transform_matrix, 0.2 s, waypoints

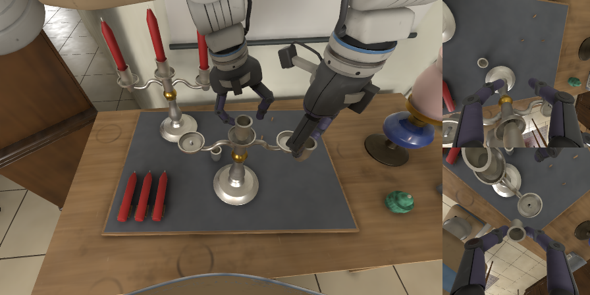R 307 -146 253, -1 0 -100, 65 -76 -1, 24, tips 0 -20 146, 0 20 146. L 422 -61 199, 5 -27 -96, 3 -96 27, 42, tips 0 30 146, 0 -29 147. Base. Head -1 54. Camera 99 -2 530, 59 -1 -81, -1 -100 0
right matrix: 0.758 0.652 -0.005 0.307 0.652 -0.758 0.004 -0.146 -0.001 -0.006 -1.000 0.253; gripper: 0.024; thumb: 0.000 -0.020 0.146; index: 0.000 0.020 0.146
left matrix: 0.998 0.031 0.048 0.422 0.043 -0.963 -0.267 -0.061 0.038 0.269 -0.962 0.199; gripper: 0.042; thumb: 0.000 0.030 0.146; index: 0.000 -0.029 0.147
base: 0.000 0.000 0.000
head: -0.012 0.937

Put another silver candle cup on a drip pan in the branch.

right matrix: 0.757 0.653 0.000 0.329 0.653 -0.757 0.000 -0.148 0.000 0.000 -1.000 0.256; gripper: 0.009; thumb: 0.000 -0.011 0.143; index: 0.000 0.008 0.142
left matrix: 0.896 0.443 0.014 0.431 0.433 -0.869 -0.241 -0.045 -0.095 0.222 -0.970 0.167; gripper: 0.043
